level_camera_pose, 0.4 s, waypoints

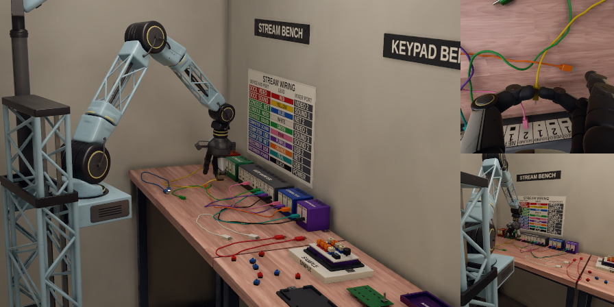R -45 756 2816, -5 100 8, -24 -9 97, 4, tips 0 -16 158, 30 99 175, 0 12 159, -30 101 174. Base. Camera 818, 0 23 97, 100 -1 0
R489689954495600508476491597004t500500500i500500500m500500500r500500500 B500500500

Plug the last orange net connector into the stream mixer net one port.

R489689955495600507476492597000t500517488i500499500m500475483r500498501
